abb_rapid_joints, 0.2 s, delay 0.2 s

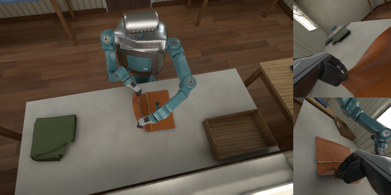R joints 38 -4 -32 127 -149 109 173, 403 28 95, 3 7 -100, 45 89 7, 0, tips 16 42 123, 21 58 125, 5 57 124. L joints 89 31 -72 70 96 -61 -31, 642 115 99, 3 -7 -100, -44 89 -7, 0, tips 17 -42 122, 24 -57 125, 4 -57 124. Torso joints 216. Base. Camera 982 165 1208, -45 -5 -89, -16 99 3
T_ROB_R: MoveAbsJ [38.4,-4.2,-32.3,126.6,-149.1,109.0,172.6], vmax, fine, tool0;
T_ROB_R: g_MoveTo 0.3;
T_ROB_R: Set_thumb [16.5,42.1,122.7];
T_ROB_R: Set_index [20.7,57.9,125.1];
T_ROB_R: Set_middle [4.9,56.9,124.3];
T_ROB_L: MoveAbsJ [89.1,30.5,-71.8,69.6,95.8,-60.6,-31.4], vmax, fine, tool0;
T_ROB_L: g_MoveTo 0.0;
T_ROB_L: Set_thumb [17.0,-42.1,122.4];
T_ROB_L: Set_index [24.0,-57.1,124.7];
T_ROB_L: Set_middle [3.6,-57.0,124.2];
Set_torso [216.4];
Set_base [0.0,0.0,0.0];

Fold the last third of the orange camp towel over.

T_ROB_R: MoveAbsJ [38.7,-5.2,-32.6,126.5,-150.1,110.0,172.5], vmax, fine, tool0;
T_ROB_R: g_MoveTo 0.0;
T_ROB_R: Set_thumb [18.9,66.4,110.8];
T_ROB_R: Set_index [19.6,39.0,116.7];
T_ROB_R: Set_middle [5.0,48.5,120.3];
T_ROB_L: MoveAbsJ [89.4,30.8,-71.6,69.8,96.0,-61.0,-31.4], vmax, fine, tool0;
T_ROB_L: Set_thumb [19.1,-67.1,110.4];
T_ROB_L: Set_index [20.0,-38.1,116.7];
T_ROB_L: Set_middle [4.6,-49.0,120.3];
Set_base [-0.1,0.1,0.0];
